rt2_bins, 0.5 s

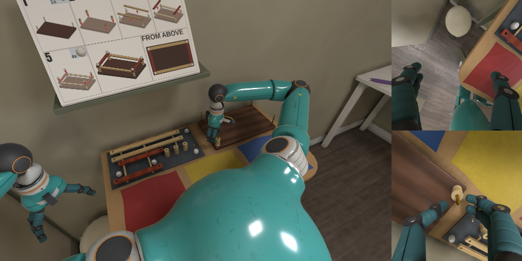R 418 -259 70, 2 0 -100, -51 86 -1, 33, tips 0 -26 146, 12 25 146, -12 25 147. L 331 329 184, 1 -1 -100, 34 -94 1, 126, tips 0 75 145, 12 -74 147, -12 -74 147. Base. Camera -74 147 719, 61 -38 -69, -55 -84 -3

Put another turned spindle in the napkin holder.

0 152 151 131 128 128 164 186 128 128 128 128 128 128 128 128 128 128 128 128 128 128 128 0 128 128 128 128 128 128 128 128 128 128 128 128
